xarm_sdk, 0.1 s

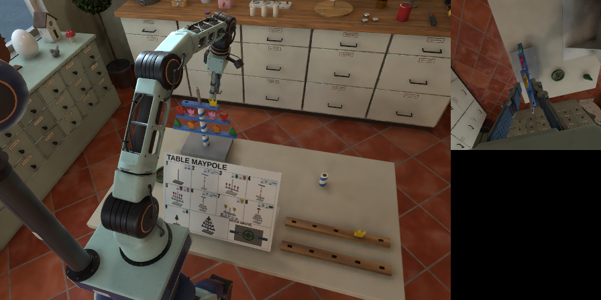R 645 -11 336, 0 21 -98, -100 -1 -1, 26. Base. Camera -293 -397 1065, 64 25 -72, 29 -95 -8
arm.set_servo_cartesian([644.7, -11.0, 336.4, -179.6, 12.2, -89.3])
arm.set_gripper_position(161)
base.move(0.0, 0.0, 0.0)

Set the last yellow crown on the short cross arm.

arm.set_servo_cartesian([641.4, -20.3, 335.4, -179.6, 12.2, -86.8])
base.move(0.0, 0.1, 0.0)
